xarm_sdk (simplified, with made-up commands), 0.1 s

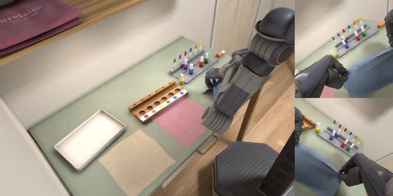R 372 -80 81, 1 9 -100, 99 11 2, 0, tips 15 37 124, 21 50 125, 3 46 125, -12 46 122, -28 49 109. L 350 111 81, 3 -9 -100, -99 -11 -2, 0, tips 14 -40 122, 22 -49 125, 4 -51 125, -12 -47 122, -28 -49 109. Base. Camera -220 864 895, 62 -36 -70, -57 -82 -8
right.set_servo_cartesian([371.5, -80.2, 80.9, 178.6, -5.1, 96.5])
right.set_gripper_position(0)
right.move_thumb(14.6, 36.7, 124.3)
right.move_index(21.2, 49.6, 125.4)
right.move_middle(2.6, 46.1, 124.6)
right.move_ring(-12.5, 46.5, 122.0)
right.move_little(-27.9, 48.6, 109.4)
left.set_servo_cartesian([350.2, 111.4, 80.8, -178.6, -5.2, -83.5])
left.set_gripper_position(0)
left.move_thumb(13.9, -39.7, 122.4)
left.move_index(22.4, -49.3, 125.4)
left.move_middle(4.2, -51.0, 125.2)
left.move_ring(-12.5, -47.0, 122.0)
left.move_little(-27.8, -48.8, 109.4)
base.move(0.0, 0.0, 0.0)

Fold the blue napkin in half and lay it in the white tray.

right.set_servo_cartesian([372.9, -81.2, 96.5, 178.6, -4.9, 96.5])
right.move_thumb(19.2, 72.2, 106.5)
right.move_index(18.8, 27.9, 115.2)
right.move_middle(4.6, 39.2, 120.2)
right.move_little(-27.8, 48.5, 109.4)
left.set_servo_cartesian([350.8, 112.3, 97.2, -178.6, -5.1, -83.6])
left.move_thumb(18.6, -68.3, 108.3)
left.move_index(18.7, -29.0, 115.0)
left.move_middle(5.1, -40.6, 120.5)
left.move_ring(-12.5, -47.8, 122.0)
left.move_little(-27.7, -48.7, 109.4)
